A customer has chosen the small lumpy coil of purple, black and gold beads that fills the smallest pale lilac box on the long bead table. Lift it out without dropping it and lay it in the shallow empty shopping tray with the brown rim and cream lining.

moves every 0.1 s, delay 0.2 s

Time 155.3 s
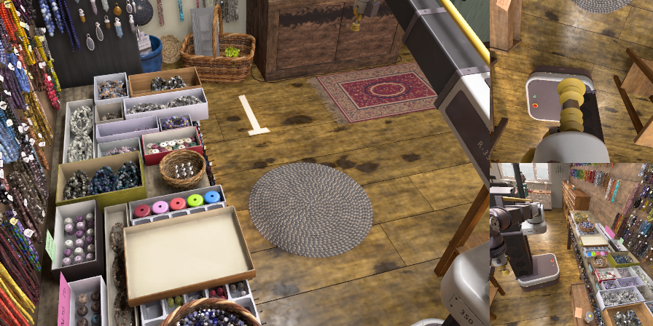C543 R575625517493600507573501568040e585584491

hold
R494501498501499501500
R485503495503496502500
R471506490507493504500
R460508486509490505500
R452510483511489506500
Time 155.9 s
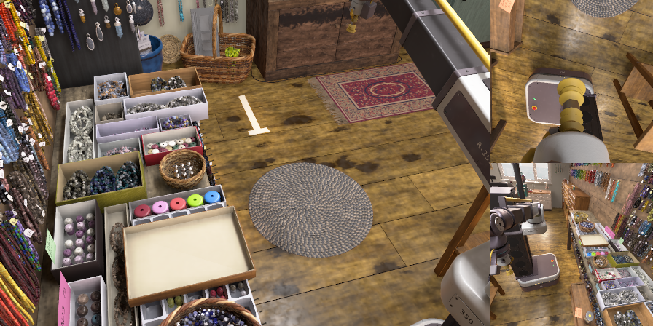C543 R572626516491599509571500571040e583584489

R449511482512488507500
R448511481512487508500
R447511481512487508500
R447512481512488507500
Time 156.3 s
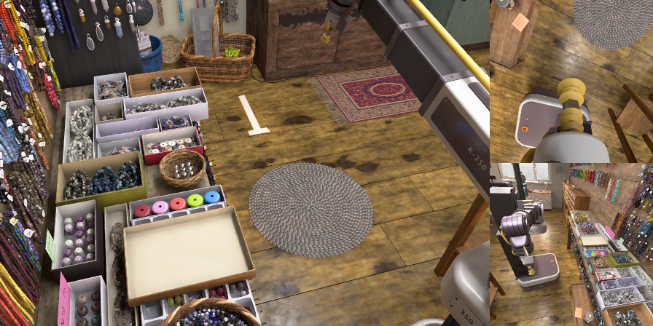C543 R552630509480595522559494581040e572589478

R447512481511488507500
R448513480510489506500
R448513481508491506500
R448514480507493505500
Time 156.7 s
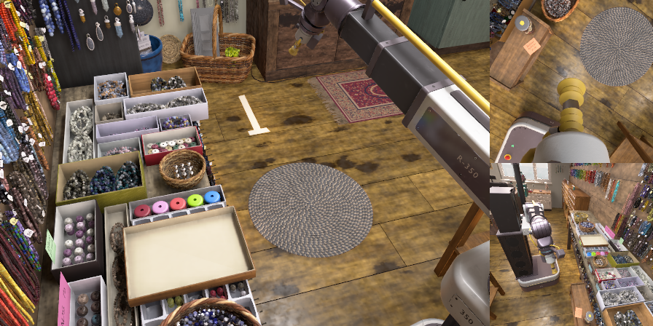C543 R530635502466588532545485588040e560597466

R449514481505494504500
R449514481504496502500
R449515482502498501500
R449517482
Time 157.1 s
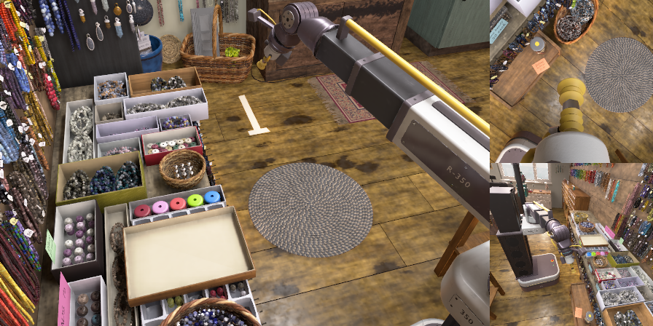C543 R509641494457583536537480591040e546604456

R449518483
R450519484
R450520485
R450523486
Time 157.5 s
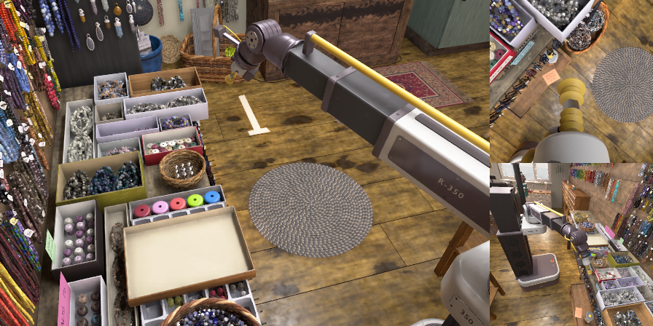C543 R488648486457582537536479591040e528610451

R451525488
R454527490
R457529493
R467525497
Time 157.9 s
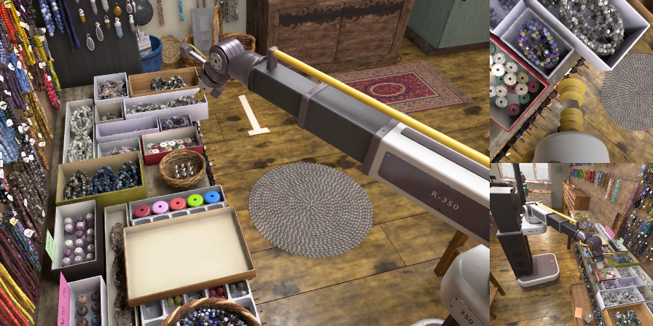C543 R468658481457582537536479591040e509618447

R477520500
R488512501
hold
R499501500
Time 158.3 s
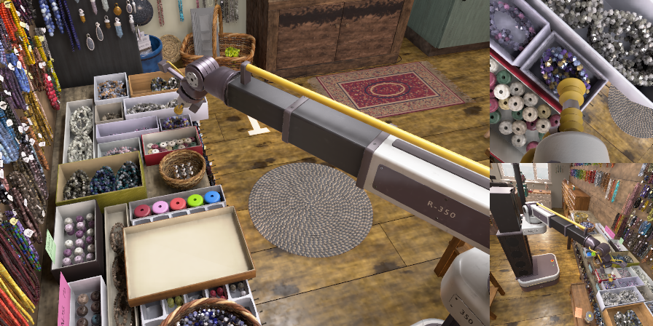C543 R455667480457582537536479591040e496627446

hold
hold
R500501500499500499500
R499502501497500496500
R498504501494500493500
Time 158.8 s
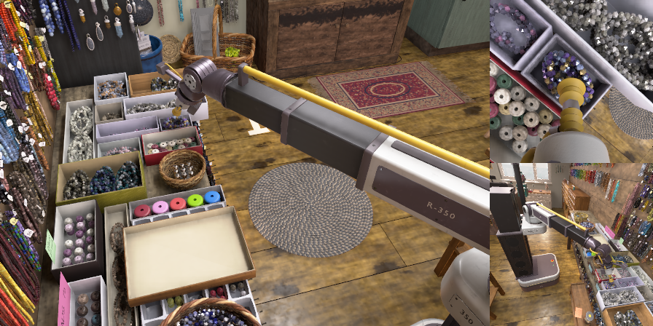C543 R455668480457582537536479591040e495628446

R498504501493500492500
R498505501492500491500
R498505501491500490500
R498505501490500489500
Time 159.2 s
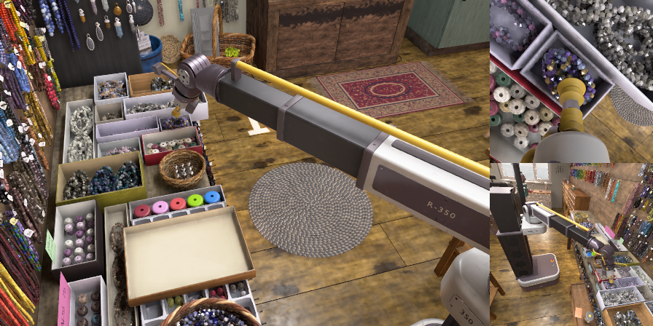C543 R454670480465589530535483592040e491627449

R499505501490500488460
R499505501491500488500
R498506501491500488500
R499505500491500489500
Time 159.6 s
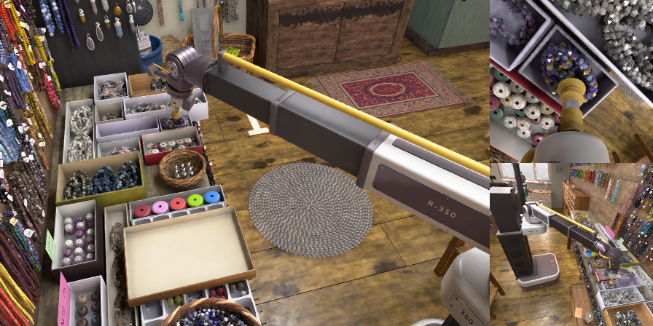C543 R453672481479596517533490594040e484626456

R499505500491500490500
R500505500492500491500
R499506500494500493500
R500505500496500495500
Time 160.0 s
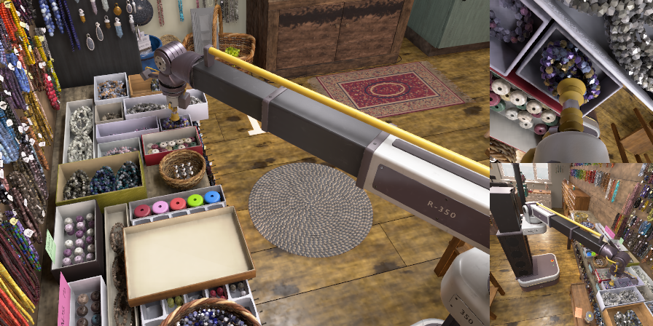C543 R453674481494600505532497595000e476626462

R500505500
R500504500
R500504500
R500506500
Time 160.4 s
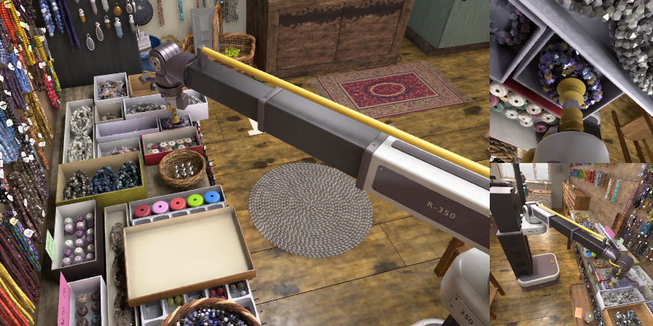C543 R453676481500600500531500595000e472628465

R500500500
hold
hold
hold
hold
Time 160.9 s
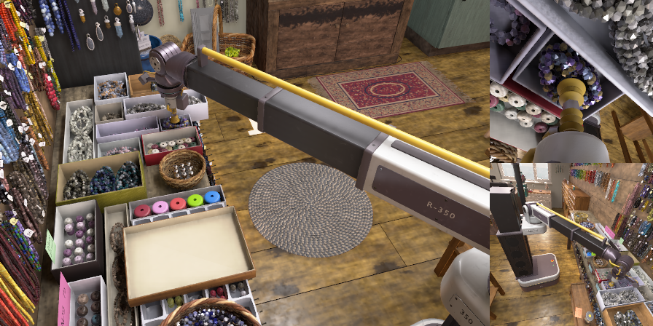C543 R453676481500600500531500595000e472628465

hold
R500491500
R500482500
R500472500
R500467497500499501500
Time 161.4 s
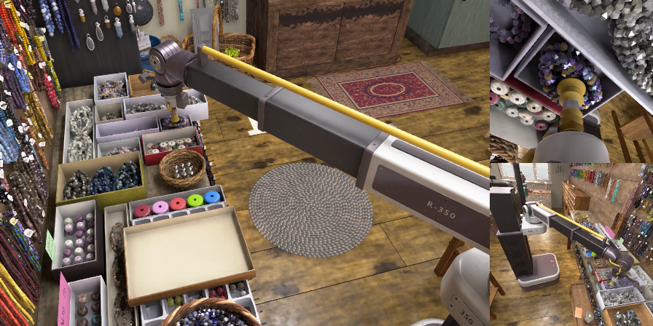C543 R453674481500600500531500595000e472627465

R502461487502498502500
R505460475504497505500
R507465466508497510500
R507474462510497514500
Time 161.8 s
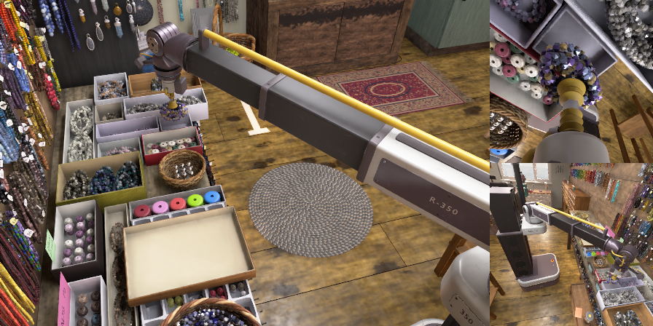C543 R453660478498600502530499595000e473615463

R507482461511497515500
R506486462511496515500
R506489462512496516500
R507490460511496516500
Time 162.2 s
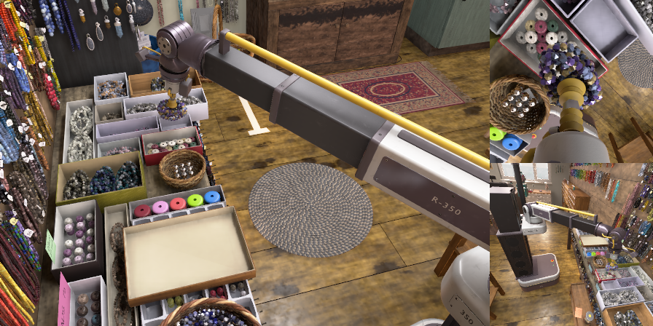C543 R456650463480597515526491596000e484607443

R508492455510496515500
R509493449508494513500
R510495445505494508500
R510496444501493503500
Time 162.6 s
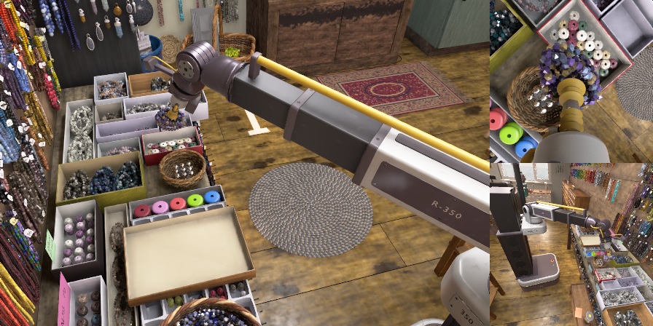C543 R459646445458587527524481595000e498607421

R509499444500493500500
R510501443499493498500
R510503443497493495500
R509505445496492492500
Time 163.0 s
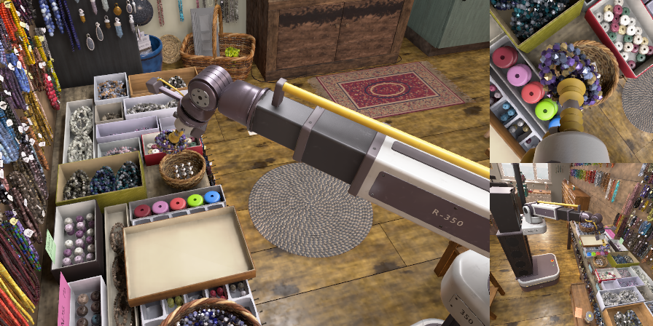C543 R463645422452584525515479597000e507608401

R508507450494492488500
R508508455493493484500
R507509459493494482500
R506511461494494482500
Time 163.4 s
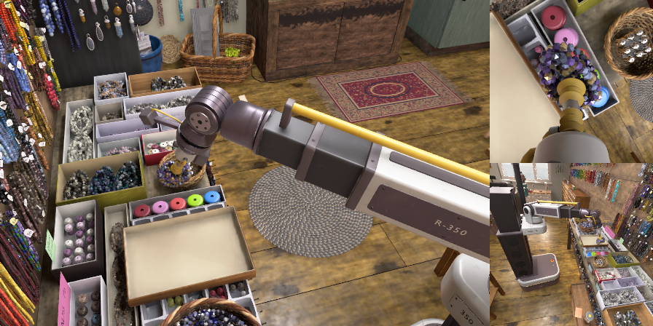C543 R467647400461591515503485599000e509607385

R507514461494494482500
R507517462494494482500
R507523463495494484500
R505528465496494487500
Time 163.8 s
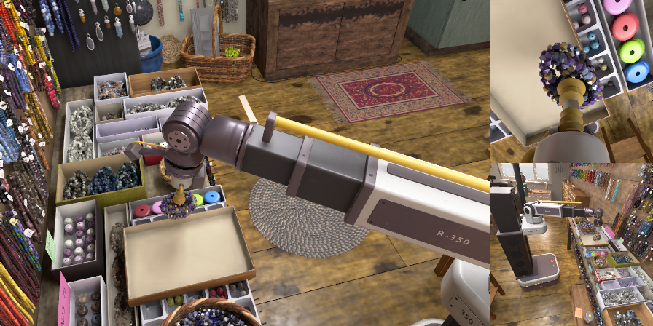C543 R470652384485599505491494599000e502608376

R504527475498496493500
R502521486499498497500
R502511495
hold
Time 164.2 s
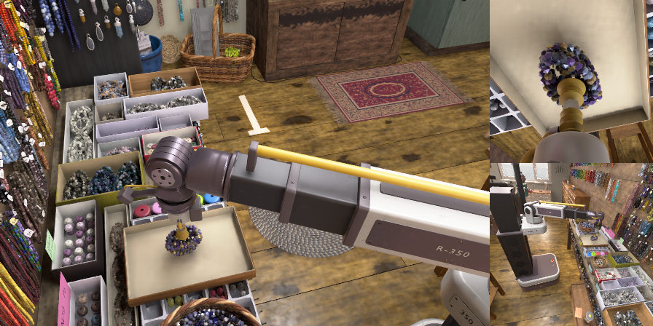C543 R472663372500600500484500599000e496616367

R500500500
hold
hold
R500502500
R500504500
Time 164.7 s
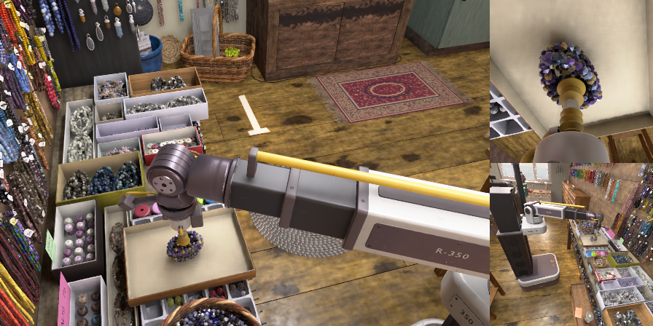C543 R472665371500600500484500599000e496618366

R500505500
R500505500
R500504500
R500504500
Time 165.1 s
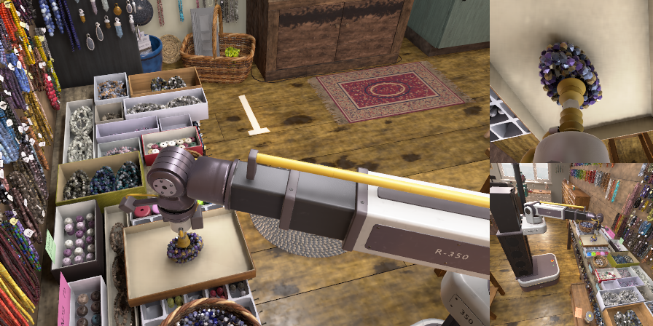C543 R472666371500600500484500599000e496619366

R500504500
R500500500
hold
hold
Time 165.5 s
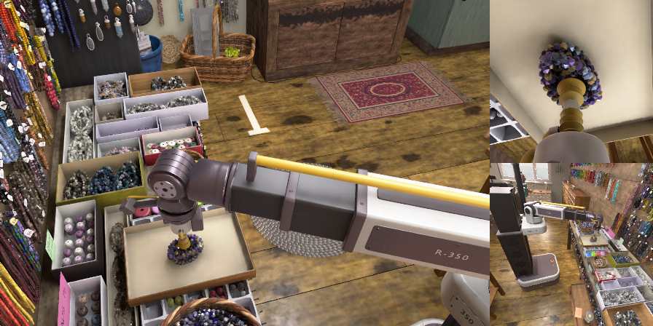C543 R472667371500600500484500599000e496620366

hold
hold
hold
R500500500500500500530
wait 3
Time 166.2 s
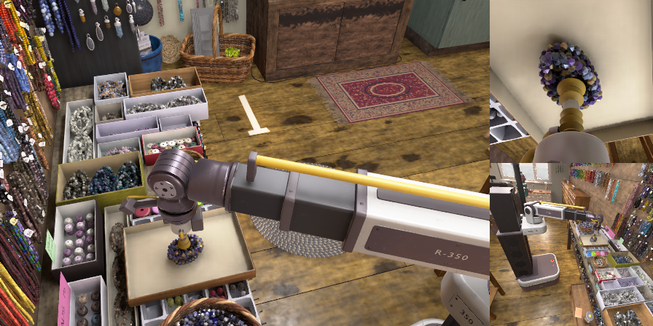C543 R472667371500600500484500599000e496620366

R500499500
R500492500501500504500
R500483500502500508500
R502476500503500513500
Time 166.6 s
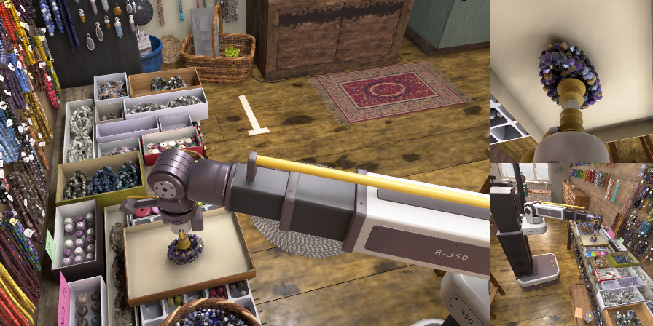C543 R472667371500600500484500599040e496620366

R503473500503500516500
R504470499504500517500
R505470498504500517500
R506471498504500518500
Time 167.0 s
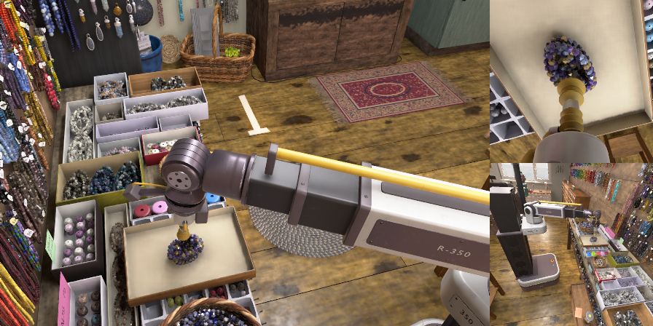C543 R472659371484599503484494599040e504614364

R507472499504500518500
R505475499504500516500
R504480499503500512500
R502489500501500507500
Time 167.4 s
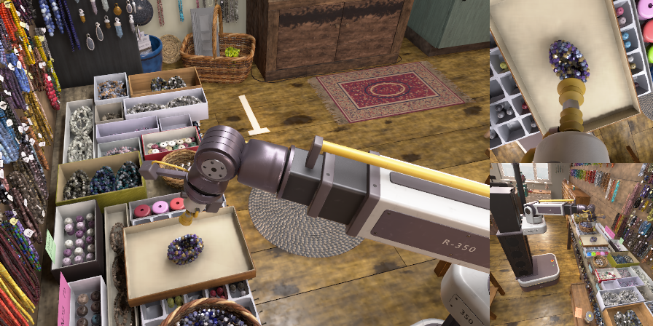C543 R475647371460591509487485598040e518607361

hold
R500499500500500501500
hold
R500500500
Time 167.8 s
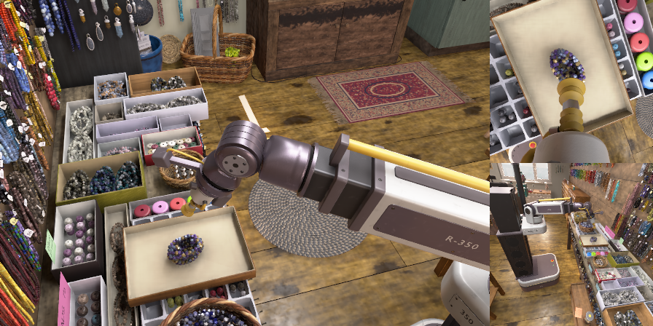C543 R476641370450586511489481598040e524605360

hold
hold
hold
hold
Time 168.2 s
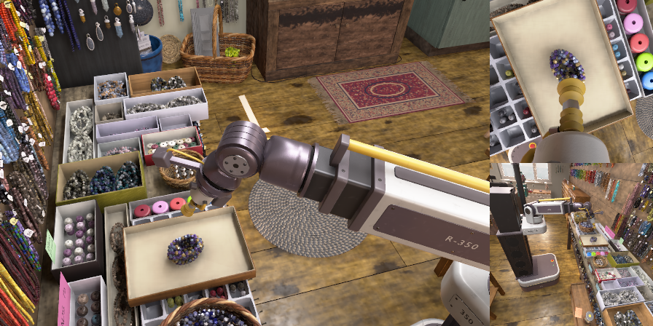C543 R476641370450586511489481598040e524605360

hold
hold
hold
hold
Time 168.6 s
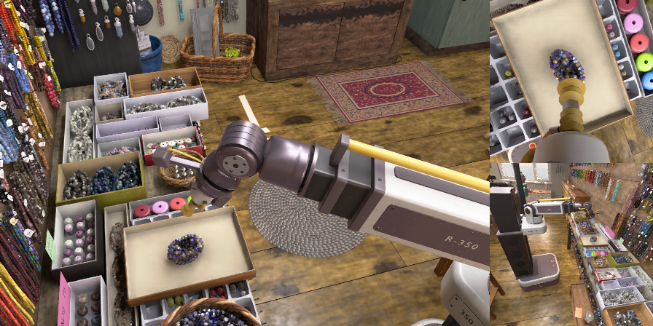C543 R476641370450586511489481598040e524605360

hold
hold
hold
hold
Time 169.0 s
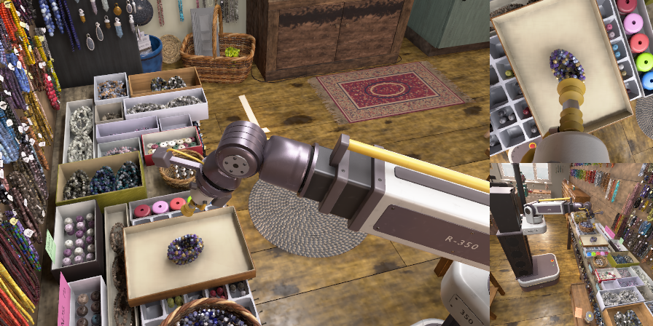C543 R476641370450586511489481598040e524605360

done
